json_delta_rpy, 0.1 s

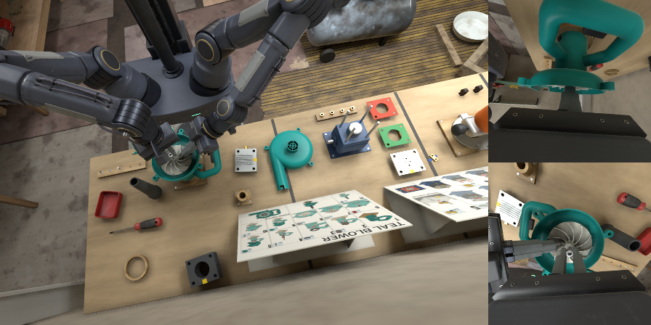R 371 -5 198, 0 0 -100, 41 -91 0, 12. L 363 38 174, 14 -81 -57, 98 18 0, 0. Base. Camera 714 242 888, -36 -3 -93, 19 98 -10

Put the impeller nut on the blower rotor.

{"right": {"position": {"x": -0.3, "y": -0.1, "z": -3.3}, "grip": 0.00}}
